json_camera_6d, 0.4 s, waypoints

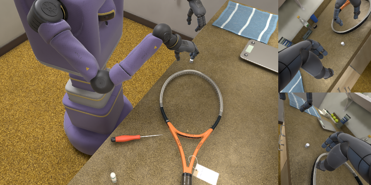R 202 -157 999, 13 55 83, 98 -19 -3, 44, tips 16 10 106, 26 70 106, 7 70 106. L 264 -324 1097, 0 62 78, -59 -63 50, 44, tips 17 -10 106, 26 -70 107, 7 -70 107. Camera 777, 0 -62 -78
{"right": {"position": [0.202, -0.157, 0.999], "rotation": [-0.143, -0.816, 0.560, 0.981, -0.190, -0.026], "gripper": 0.044, "thumb": [0.016, 0.010, 0.106], "index": [0.026, 0.070, 0.106], "middle": [0.007, 0.070, 0.106]}, "left": {"position": [0.264, -0.324, 1.097], "rotation": [-0.806, 0.460, -0.372, -0.591, -0.632, 0.500], "gripper": 0.044, "thumb": [0.017, -0.010, 0.106], "index": [0.026, -0.070, 0.107], "middle": [0.007, -0.070, 0.107]}}

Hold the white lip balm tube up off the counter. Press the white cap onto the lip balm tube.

{"right": {"position": [0.123, -0.099, 0.913], "rotation": [0.179, -0.899, 0.400, 0.914, 0.002, -0.405], "gripper": 0.044, "thumb": [0.016, 0.010, 0.106], "index": [0.026, 0.070, 0.107], "middle": [0.007, 0.070, 0.107]}, "left": {"position": [0.256, -0.249, 1.067], "rotation": [-0.806, 0.461, -0.371, -0.591, -0.633, 0.500], "gripper": 0.044, "thumb": [0.017, -0.010, 0.106], "index": [0.026, -0.070, 0.107], "middle": [0.007, -0.070, 0.107]}}
